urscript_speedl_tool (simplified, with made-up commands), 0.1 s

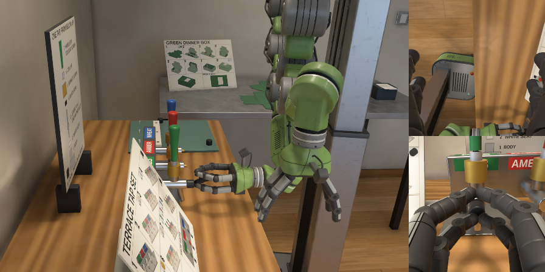R 11 551 991, -99 0 -12, -12 0 99, 0, tips 18 -7 147, 18 6 147, -18 9 147, -18 -5 147. L 204 440 673, 0 100 0, -100 0 -7, 126, tips 18 74 147, 18 -74 147, -18 -74 147, -18 74 147. Base. Camera 648, 2 39 92, 100 -4 0

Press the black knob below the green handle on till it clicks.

right: speedl(in_tool([0.001, 0.000, 0.025, 0.00, 0.00, 0.00]), a=5)
right: rq_move(255)
right: set_thumb([0.000, 0.022, -0.018])
right: set_index([0.000, -0.055, -0.022])
right: set_middle([0.000, -0.022, -0.034])
right: set_ring([0.000, 0.056, -0.026])
left: speedl(in_tool([0.000, 0.000, 0.000, 0.00, 0.00, 0.00]), a=5)
left: rq_move(0)
left: set_thumb([0.000, 0.000, 0.000])
left: set_index([0.000, 0.000, 0.000])
left: set_middle([0.000, 0.000, 0.000])
left: set_ring([0.000, 0.000, 0.000])
set_base([0.000, 0.000, 0.00])
